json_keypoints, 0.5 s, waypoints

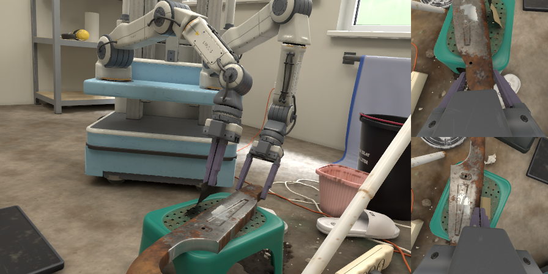R 765 170 229, 30 -17 -94, -50 -87 0, 2. L 645 289 162, 48 -32 -82, -54 -84 1, 63. Camera 1496 141 512, -97 1 -24, -1 100 9
{"right": {"points": [728.6, 190.0, 342.0, 770.0, 179.0, 229.4, 759.2, 160.4, 229.3]}, "left": {"points": [587.3, 327.4, 260.1, 622.1, 254.0, 162.5, 667.6, 324.0, 161.7]}}

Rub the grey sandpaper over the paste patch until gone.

{"right": {"points": [758.3, 221.8, 317.5, 810.0, 230.9, 208.9, 799.1, 210.2, 204.6]}, "left": {"points": [587.6, 327.1, 259.2, 623.3, 255.5, 161.2, 667.3, 322.4, 161.1]}}
